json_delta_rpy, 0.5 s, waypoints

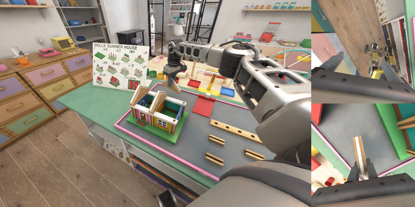R 584 -361 95, 0 0 -100, -28 96 0, 21. L 243 323 318, 0 0 -100, 0 -100 0, 110. Base. Head -25 42. Camera 116 -35 437, 67 -32 -67, -42 -91 0

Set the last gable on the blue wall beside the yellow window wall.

{"right": {"position": {"x": -99.9, "y": 43.7, "z": 84.1}, "rotation": {"roll": 0.3, "pitch": -0.2, "yaw": -30.5}, "grip": 0.00}, "left": {"position": {"x": 0.2, "y": -0.1, "z": 0.1}}}
